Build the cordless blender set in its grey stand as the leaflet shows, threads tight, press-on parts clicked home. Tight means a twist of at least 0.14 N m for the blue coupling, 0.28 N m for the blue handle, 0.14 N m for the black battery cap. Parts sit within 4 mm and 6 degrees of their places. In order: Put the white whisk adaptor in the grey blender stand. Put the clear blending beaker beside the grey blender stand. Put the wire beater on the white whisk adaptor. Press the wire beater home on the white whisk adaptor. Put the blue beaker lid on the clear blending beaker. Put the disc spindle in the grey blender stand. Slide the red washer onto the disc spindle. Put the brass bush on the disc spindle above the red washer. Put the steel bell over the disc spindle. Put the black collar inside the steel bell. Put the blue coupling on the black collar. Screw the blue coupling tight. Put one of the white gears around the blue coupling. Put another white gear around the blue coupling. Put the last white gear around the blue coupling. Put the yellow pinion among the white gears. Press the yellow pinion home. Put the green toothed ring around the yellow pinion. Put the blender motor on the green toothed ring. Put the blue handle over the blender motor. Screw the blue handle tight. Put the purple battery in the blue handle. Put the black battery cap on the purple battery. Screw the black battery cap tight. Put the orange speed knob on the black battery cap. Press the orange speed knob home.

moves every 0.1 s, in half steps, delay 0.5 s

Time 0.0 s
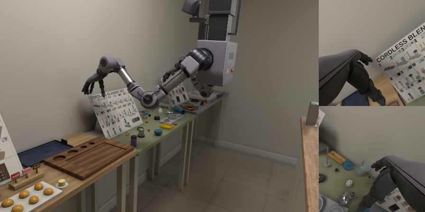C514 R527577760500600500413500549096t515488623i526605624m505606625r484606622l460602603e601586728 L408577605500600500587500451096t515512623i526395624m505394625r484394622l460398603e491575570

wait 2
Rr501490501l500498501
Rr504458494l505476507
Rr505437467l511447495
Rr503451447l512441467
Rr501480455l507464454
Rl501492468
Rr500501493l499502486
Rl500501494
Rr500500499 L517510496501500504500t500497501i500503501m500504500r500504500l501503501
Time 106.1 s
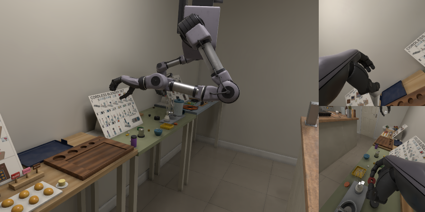C514 R517599713535593488458504409008t515529608i522559610m505545563r488543556l472540551e574512726 L452559539434574512568566467040t515481624i523426625m505425625r487425622l466425609e578546507

R541504521500462498500t502503499i500497498m500500501r500500501
R537510518500468500500t501503499m500499502l500500501
R532514515502476500500m500499503r500499502
R516510510502486498500i500497499r500499502l500499502
R505504503500494498500m500500502r500499502
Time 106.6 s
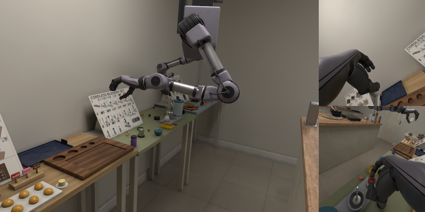C514 R528599720537593501492504400008t516529608i522559610m505545562r488543556l472540551e575513726 L452559539434574512568566467040t515481624i523426625m505425625r487425622l466425609e578546507

Rm500500502l500499502
Rr500500501
hold
hold
R500500498
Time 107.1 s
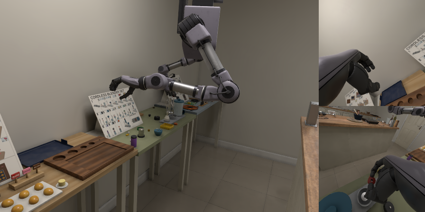C514 R535602724537593510514505401008t516529608i522560610m505544565r488542558l472539553e576515724 L452559539434574512568566467040t515481624i523426625m505425625r487425622l466425609e578546507

R501500496
hold
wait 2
R498502500
R498504500
R498506500
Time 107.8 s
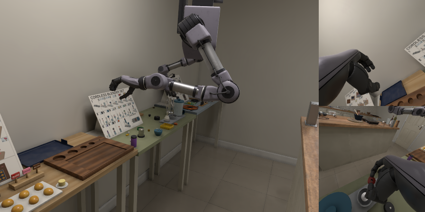C514 R536602723537593510514505401008t516529608i522560610m505544567r488542559l473539554e577515724 L452559539434574512568566467040t515481624i523426625m505425625r487425622l466425609e578546507

R500506500
R500506500
R500506500
R500506500
R500504500
R500504500
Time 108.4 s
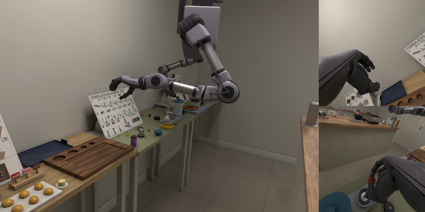C514 R535603723537593509514504401008t516529608i522560610m505544567r488542559l473539554e577518723 L452559539434574512568566467040t515481624i523426625m505425625r487425622l466425609e578546507

R500504500
R500506500
R500500500t500503500i500496498
hold
hold
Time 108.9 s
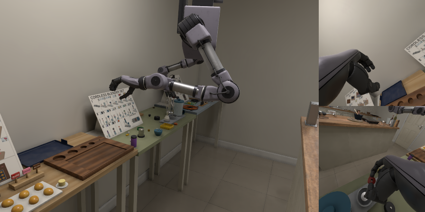C514 R535604723537593510514505401008t516529608i522560610m505544567r488542559l473539554e577520722 L452559539434574512568566467040t515481624i523426625m505425625r487425622l466425609e578546507

Rm500500499l500500499
hold
hold
R500498500i500497499m500500501
R500496498l500500501
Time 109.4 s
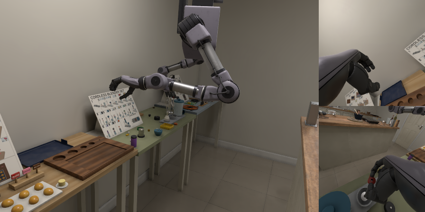C514 R535604723537593510514505401008t516529608i522560609m505544567r488542559l473539554e577520722 L452559539434574512568566467040t515481624i523426625m505425625r487425622l466425609e578546507

R502494500t501503499
R503496503
hold
hold
R500502500
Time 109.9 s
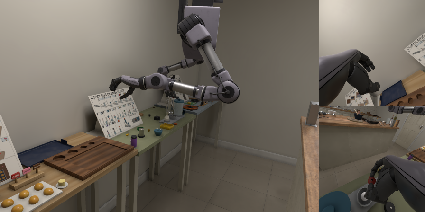C514 R535604723537593510514505401008t516529608i522560609m505544567r488542559l473539553e577519722 L452559539434574512568566467040t515481624i523426625m505425625r487425622l466425609e578546507

R500504502
hold
R500504500
R500504500
R500504498
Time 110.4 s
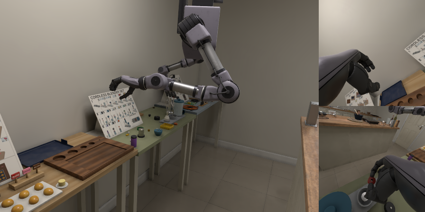C514 R536603723537593510514505401008t516529608i522560610m505544567r488542559l473539554e577518723 L452559539434574512568566467040t515481624i523426625m505425625r487425622l466425609e578546507

R500504500
R500504500
R500504500
hold
hold
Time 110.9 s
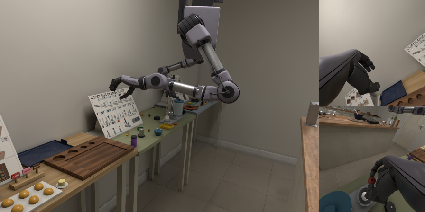C514 R536604724537593509514504401008t516529608i522560610m505544567r488542559l473539554e577519722 L452559539434574512568566467040t515481624i523426625m505425625r487425622l466425609e578546507

hold
R500526500
R500552502
R498576498
R498586500t501504498
